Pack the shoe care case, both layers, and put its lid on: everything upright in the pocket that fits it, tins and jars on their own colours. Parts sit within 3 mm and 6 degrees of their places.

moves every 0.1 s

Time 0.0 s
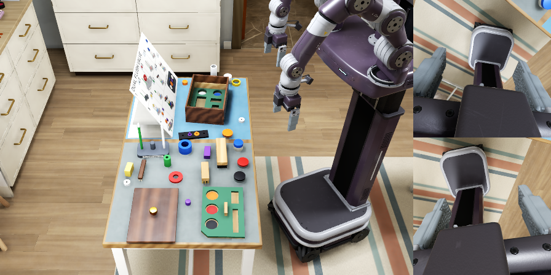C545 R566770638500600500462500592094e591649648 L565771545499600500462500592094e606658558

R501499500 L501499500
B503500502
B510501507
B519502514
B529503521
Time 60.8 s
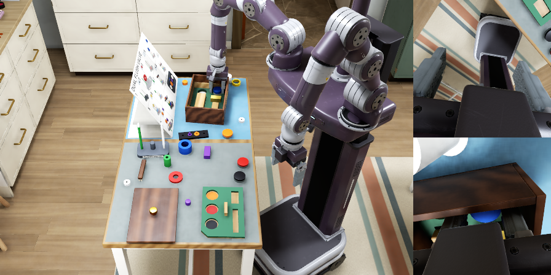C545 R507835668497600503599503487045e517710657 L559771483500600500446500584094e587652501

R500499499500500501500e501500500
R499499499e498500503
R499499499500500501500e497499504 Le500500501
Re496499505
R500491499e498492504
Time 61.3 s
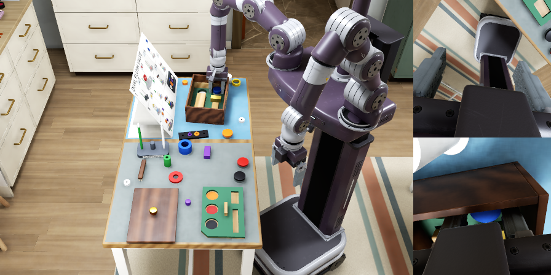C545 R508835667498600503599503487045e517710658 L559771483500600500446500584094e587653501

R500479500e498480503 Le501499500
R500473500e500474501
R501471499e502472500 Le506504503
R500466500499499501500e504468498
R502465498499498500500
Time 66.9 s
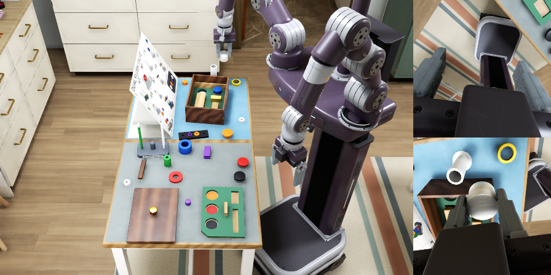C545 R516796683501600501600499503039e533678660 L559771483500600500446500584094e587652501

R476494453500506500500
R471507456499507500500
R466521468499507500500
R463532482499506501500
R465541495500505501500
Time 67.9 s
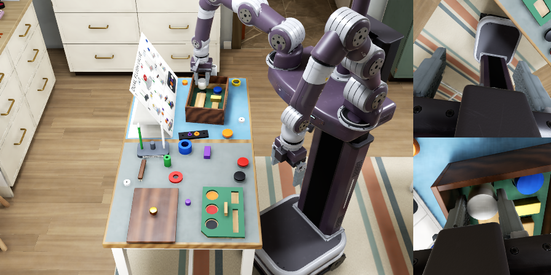C545 R491825669501600500599499487039e510702652 L559771483500600500446500584094e587652501

R501512499
R501507499
R501502500
hold
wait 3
R501499500
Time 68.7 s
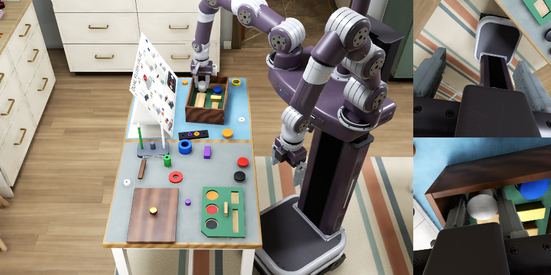C545 R491828669501600501599499487039e509706653 L559771483500600500446500584094e587652501

R501500500501500502500
R502502500502500503500
R502503500502500504500
R502503500502500504500
R502503499502500503500
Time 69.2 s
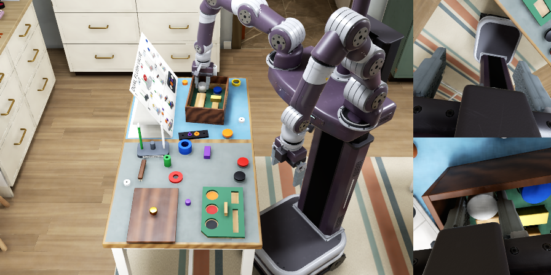C545 R491830669496600503599504487039e510707653 L559771483500600500446500584094e587652501

R501503499502500502500
R501502499501500502500
R501502500
R502501499
R503500498
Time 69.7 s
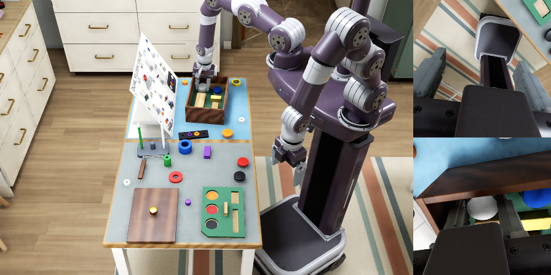C545 R491831669494600505599507487039e510708654 L559771483500600500446500584094e587652501

R503500498
R501501499499500499500
R500503500498500497500
R500503501497500497500
R500503501497500497500
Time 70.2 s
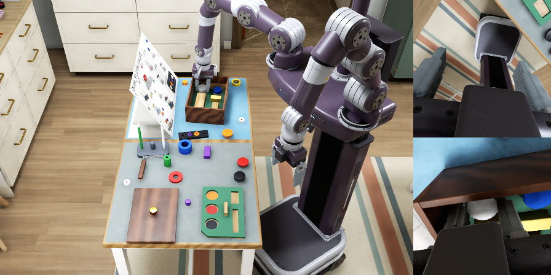C545 R491833669497600502599503487039e509710654 L559771483500600500446500584094e587652501

R501503500498500497500
R501503500499500498500
R501503500
hold
hold
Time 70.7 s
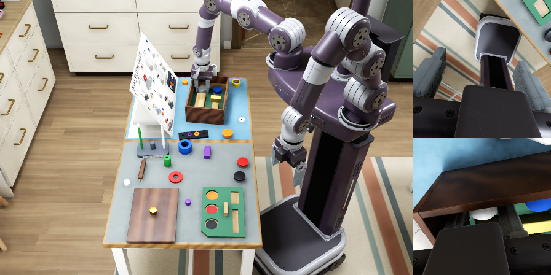C545 R491835669500600500599500487039e509712654 L559771483500600500446500584094e587652501

R501500500500500500510
R501499500501500499506
R501489500
R502476498
R504463492
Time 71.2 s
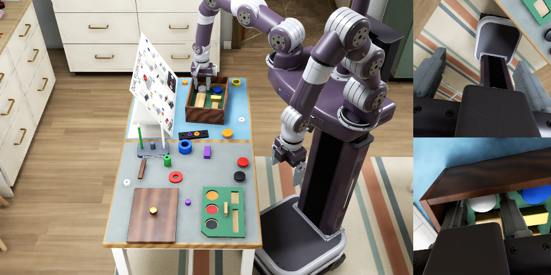C545 R492829668501600501599500487045e509708653 L559771483500600500446500584094e587652501

R507455484500499500500
R510455472
R513463464
R509478473
hold
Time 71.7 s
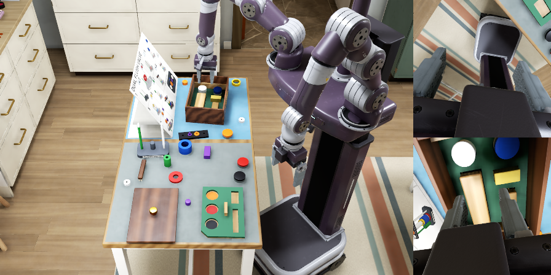C545 R495812656500600502599500488045e510688645 L559771483500600500446500584094e587652501

Re504500499
R502500501499500500500e506503497 Le499500500
R502499500e509503495 Le498500500
Re510503494 Le498500500
Re509504493 Le499499500
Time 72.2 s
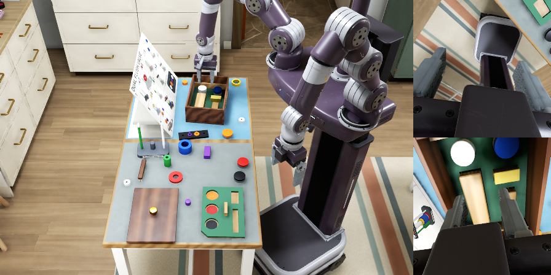C545 R496812656500600501599500488045e513689643 L559771483500600500446500584094e587652501

Re510505493 Le499500500
Re510505493 Le500500499
R501500500500500500485e511506492 Le500500499
R505495486e508498485
R510489464500499500500e506487476
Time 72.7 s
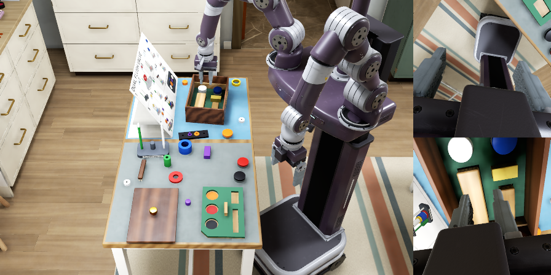C545 R496811652500600501599500488030e519691638 L559771483500600500446500584094e587652501

R513487448
R513490443500499500500
R511495442499499500500
R509498442499499500500
R508499443499499500500
